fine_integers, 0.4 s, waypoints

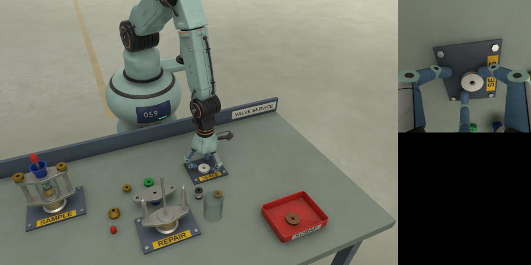R 414 86 811, 1 0 -100, 79 -61 1, 53, tips 0 -34 136, 30 18 137, -30 18 137. Base. Camera 1126 -243 1566, -73 31 -61, 40 92 0
41362,8625,81060,28198,13779,99,5350,0,-3429,13623,3003,1766,13691,-3029,1778,13684,0,0,0

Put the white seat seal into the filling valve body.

41390,8602,80546,28127,13892,116,3061,0,-2985,13482,2416,1370,13486,-2438,1383,13496,4,1,0
